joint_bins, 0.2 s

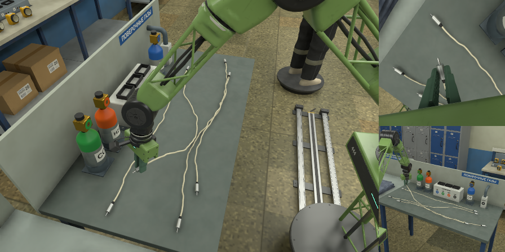R joints -8 45 97 13 32 -54, 920 146 110, 11 13 -98, 77 -63 0, 13. Torso joints 663. Base. Camera 693 628 797, 10 -71 -69, -99 -14 0

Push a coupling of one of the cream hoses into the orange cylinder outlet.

133 125 125 123 131 157 0 128 128 128 128
